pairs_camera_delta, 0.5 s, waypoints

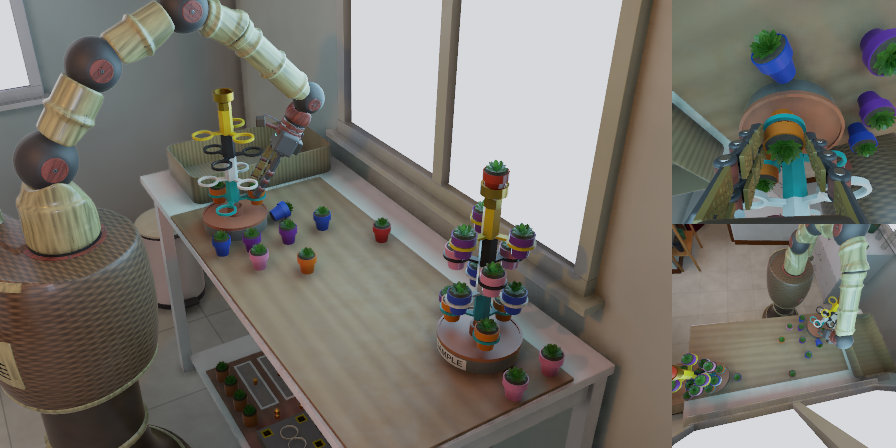R -209 -104 1923, -50 79 36, 16 49 -86, 47. Base. Camera 992, -2 -87 -50

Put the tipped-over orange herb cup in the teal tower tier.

position x=-1 y=+2 z=+0 grip=+13 | base forward=+0 left=+0 turn_left=+0.0
